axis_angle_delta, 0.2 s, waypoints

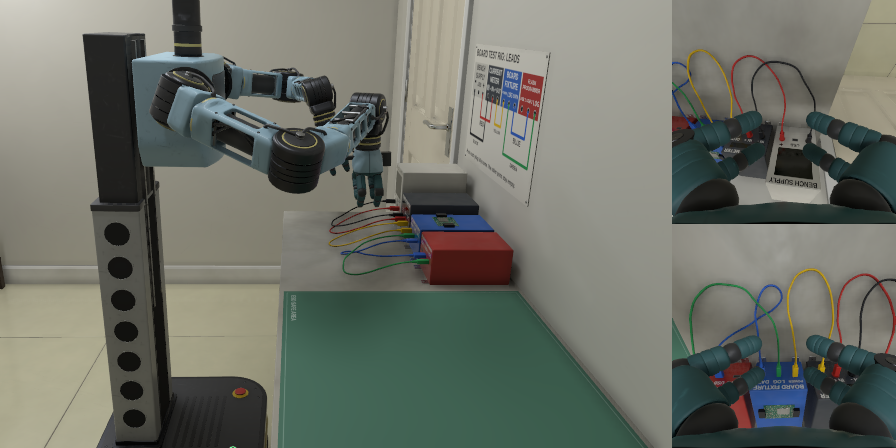R 460 -115 117, 4 3 -100, -1 100 3, 39, tips 19 -27 112, 19 28 112, -19 28 112, -19 -28 112. L 416 103 135, 30 -11 -95, 1 99 -11, 39, tips 19 27 112, 19 -27 112, -19 -27 112, -19 27 112. Base. Camera 290 -1386 509, 7 94 -33, 100 -7 3

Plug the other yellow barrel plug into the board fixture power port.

right position: -5.3 -2.6 3.5; rotation: 0.16 -0.98 -0.06 8.2; gripper: 3.9; thumb: 0.0 0.0 0.0; index: 0.0 0.0 0.0; middle: 0.0 0.0 0.0; ring: 0.0 0.0 0.0
left position: -2.4 2.5 2.2; rotation: 0.75 0.66 0.00 2.2; gripper: 3.9; thumb: 0.0 0.0 0.0; index: 0.0 -0.1 0.0; middle: 0.0 0.0 0.0; ring: 0.0 0.0 0.0
base: 0.0 0.0 0.0
